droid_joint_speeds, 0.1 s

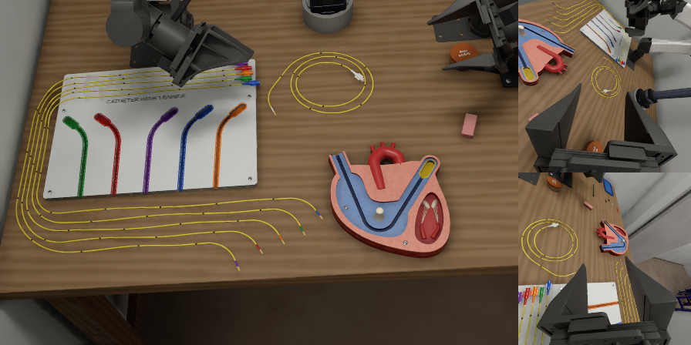R joints -5 -48 153 35 34 84, 229 -147 163, 41 80 -43, 72 0 69, 66. L joints -13 -14 139 79 29 90, 239 167 158, 1 -90 -45, -89 -21 40, 75. Camera 940 -49 966, -51 -8 -85, 1 99 -11

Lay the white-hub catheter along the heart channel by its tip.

[0.18, 0.39, -0.36, 0.37, 0.26, -0.84, 0.16, 0.00, 0.00, 0.00, 0.00, 0.00, 0.00, 0.00]
